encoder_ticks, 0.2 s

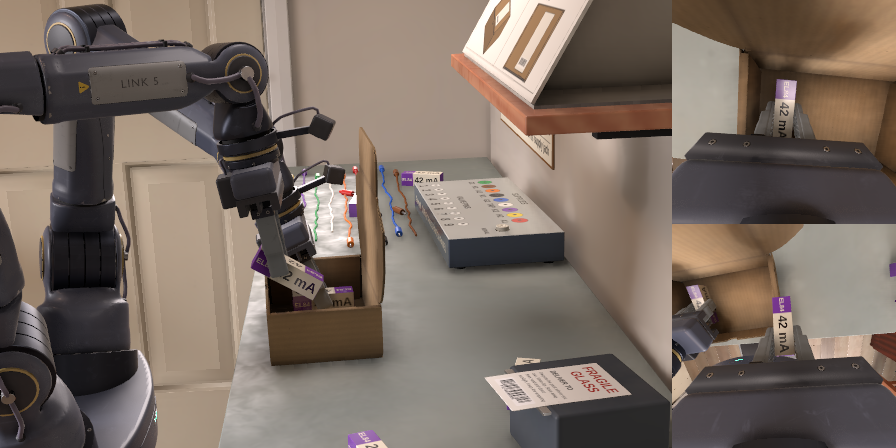R joints -19 1 7 99 -23 80 28, 385 -171 132, 18 0 -98, 0 -100 0, 25. L joints -71 29 -38 104 -17 48 49, 429 6 25, 37 3 -93, 8 -100 0, 25. Torso joints 289. Base. Camera 456 -1311 483, 0 97 -26, 100 -1 -5
1837,2064,2129,3173,1787,2956,2366,25,1242,2378,1618,3236,1849,2592,2607,25,289,0,0,2048

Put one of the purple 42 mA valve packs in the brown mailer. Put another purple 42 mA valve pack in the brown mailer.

1837,2064,2129,3173,1787,2957,2366,23,1242,2378,1618,3241,1848,2588,2609,40,289,0,0,2048
